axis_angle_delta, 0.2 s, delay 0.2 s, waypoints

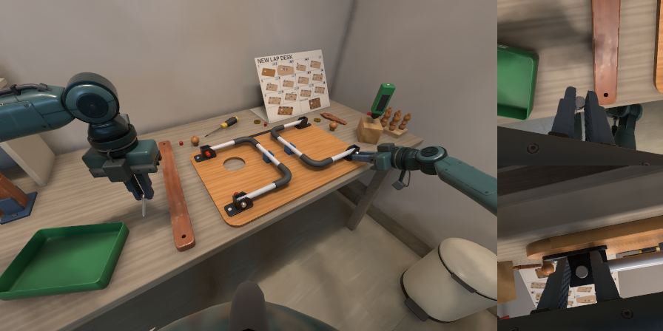R 674 -399 32, 75 43 -50, -51 86 -2, 25. L 398 227 141, 0 -1 -100, 12 -99 1, 12. Base. Head 0 40. Camera 114 0 458, 77 0 -64, 0 -100 0

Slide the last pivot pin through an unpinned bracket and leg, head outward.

right position: -1.0 -0.1 3.5; rotation: 0.22 -0.57 0.79 0.2
left position: 0.0 0.0 0.0; rotation: -0.01 -1.00 0.08 0.8; gripper: 0.0
base: 0.0 0.0 0.0
head: 0.3 -0.1
